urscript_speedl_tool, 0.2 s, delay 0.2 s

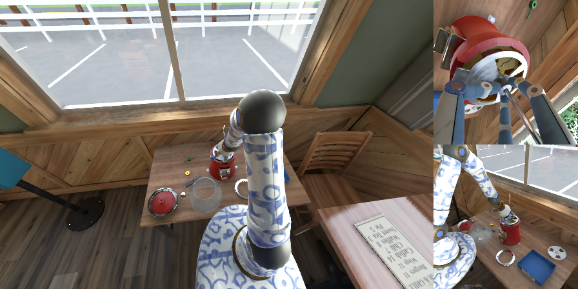R 38 669 546, -11 84 54, -15 -55 82, 17, tips 0 -17 133, 14 5 150, -16 7 151. Base. Head -7 49. Camera 882, 0 75 66, 100 0 0

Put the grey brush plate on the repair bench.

speedl(in_tool([-0.001, 0.113, -0.175, 0.00, 0.00, 0.00]), a=5)
rq_move(251)
set_thumb([0.000, 0.000, 0.000])
set_index([0.000, 0.000, 0.000])
set_middle([0.000, 0.000, 0.000])
set_base([0.000, 0.000, 0.00])
set_head([0.00, 0.00])
